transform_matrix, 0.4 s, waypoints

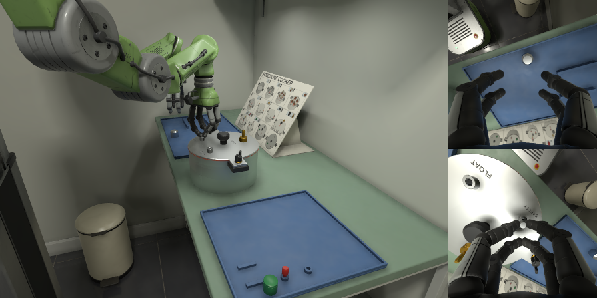R 452 162 147, -1 0 -100, -55 84 0, 7, tips 18 -10 146, 18 13 146, -18 4 146, -18 -6 146. L 451 490 148, 0 0 -100, 44 90 0, 61, tips 19 38 146, 18 -39 147, -18 -39 146, -18 39 146. Base. Camera 141 -639 465, 39 83 -41, 90 -43 -1
right matrix: -0.836 -0.549 -0.006 0.452 -0.549 0.836 0.001 0.162 0.004 0.004 -1.000 0.147; gripper: 0.007; thumb: 0.018 -0.010 0.146; index: 0.018 0.013 0.146; middle: -0.018 0.004 0.146; ring: -0.018 -0.006 0.146
left matrix: -0.896 0.443 0.000 0.451 0.443 0.896 -0.001 0.490 0.000 -0.001 -1.000 0.148; gripper: 0.061; thumb: 0.019 0.038 0.146; index: 0.018 -0.039 0.147; middle: -0.018 -0.039 0.146; ring: -0.018 0.039 0.146
base: 0.000 0.000 0.000

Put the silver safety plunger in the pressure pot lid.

right matrix: -0.836 -0.549 -0.005 0.453 -0.549 0.836 0.001 0.161 0.004 0.004 -1.000 0.147; gripper: 0.012; thumb: 0.018 -0.012 0.146; index: 0.018 0.017 0.146; middle: -0.018 0.007 0.145; ring: -0.018 -0.008 0.146
left matrix: -0.896 0.443 0.000 0.451 0.443 0.896 0.000 0.490 0.000 0.000 -1.000 0.148; thumb: 0.019 0.039 0.147
